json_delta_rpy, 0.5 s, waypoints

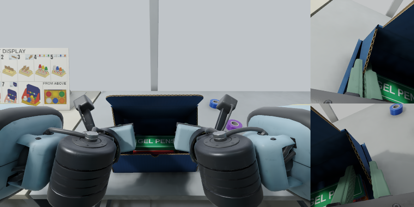R 535 -103 933, 88 -6 -48, -13 -98 -12, 24. L 535 106 930, 87 6 -48, 13 -99 11, 2. Base. Head 0 32. Camera 243 0 1198, 85 0 -53, 0 -100 0

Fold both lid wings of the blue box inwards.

{"right": {"position": {"x": -41.6, "y": -15.9, "z": 34.4}, "rotation": {"roll": 6.0, "pitch": 9.3, "yaw": 4.2}, "grip": 0.48}, "left": {"position": {"x": -0.1, "y": -0.1, "z": 0.3}, "rotation": {"roll": -0.3, "pitch": -0.4, "yaw": 0.0}, "grip": 0.03}, "base": {"forward": 0.2, "left": -0.1, "turn_left": 0.0}}
